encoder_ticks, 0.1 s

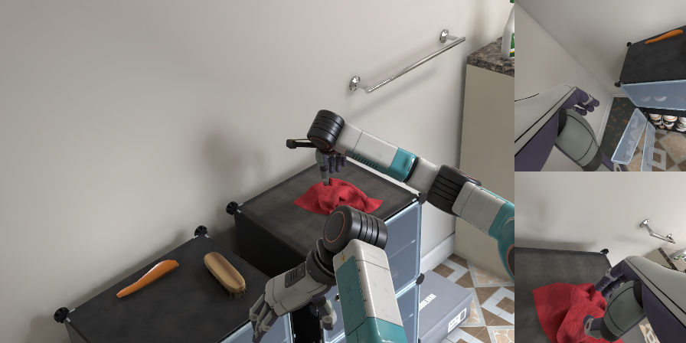R joints 52 67 -13 69 23 -104 67, 454 -722 88, 0 0 -100, -10 -99 0, 40, tips 15 17 122, 21 73 123, 4 72 123, -12 73 120, -28 79 107. L joints 118 20 -81 101 77 -96 79, 520 -33 248, 0 0 -100, -100 0 0, 93, tips 15 10 122, 21 -103 119, 4 -105 123, -13 -106 119, -28 -102 98. Torso joints 320. Camera 446 761 1057, 11 -84 -54, -99 -6 -10
2636,2814,1901,2836,2308,868,2816,40,15,17,122,21,73,123,4,72,123,-12,73,120,-28,79,107,3395,2279,1122,3201,2923,957,2950,93,15,10,122,21,-103,119,4,-105,123,-13,-106,119,-28,-102,98,320

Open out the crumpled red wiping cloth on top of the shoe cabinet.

2638,2803,1896,2815,2296,879,2825,30,15,25,122,21,69,123,4,69,123,-12,70,120,-28,72,108,3395,2279,1122,3201,2923,957,2950,93,15,10,122,21,-103,119,4,-105,123,-13,-106,119,-28,-102,98,320
